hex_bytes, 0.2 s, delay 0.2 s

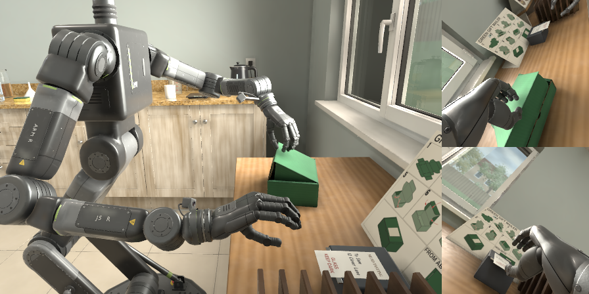R 109 323 510, 85 53 -1, 53 -85 1, 43, tips 15 17 124, 21 76 125, 4 76 126, -13 76 122, -28 78 109. L 185 305 981, 2 100 -4, -64 4 77, 21, tips 17 -38 120, 20 -71 125, 5 -79 124, -12 -81 121, -28 -86 109. Base. Camera 1216, -1 29 96, 100 3 0

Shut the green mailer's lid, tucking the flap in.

7FC7FF8038057F480F8C18008008008008008008008008008008008008008008007697D87B880C80F9AAA7D7F085182280D7EE8137F37DF81480082180080181A800800800800
